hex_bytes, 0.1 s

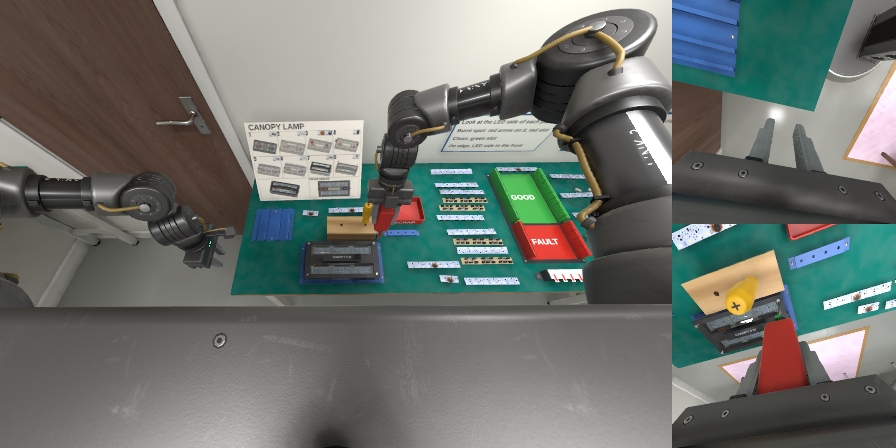R 136 559 322, -2 95 -31, 100 0 -6, 42. L -351 640 234, 0 100 0, 1 0 -100, 27. Base. Camera 781, 0 88 48, 100 0 0

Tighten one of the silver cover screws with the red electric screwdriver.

80F8068448097FF81AB60800800800800800800C0F800800800
